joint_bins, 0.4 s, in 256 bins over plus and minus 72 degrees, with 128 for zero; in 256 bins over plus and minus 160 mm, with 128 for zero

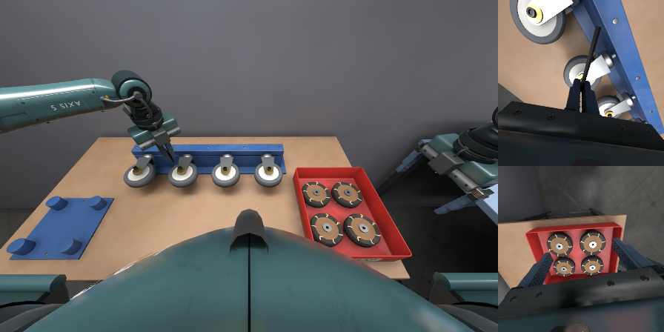R joints 98 94 -95 121 91 -93 -72, 328 -419 206, 1 0 -100, -99 -16 -1, 109. L joints 96 53 -101 102 -88 82 -88, 464 249 172, 1 -2 -100, 68 -73 2, 5. Torso joints 444. Base. Head 0 50. Camera 106 0 547, 64 0 -77, 0 -100 0

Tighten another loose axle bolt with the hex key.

128 128 128 128 128 128 128 252 131 147 124 121 129 128 119 1 128 128 128 128 128 128
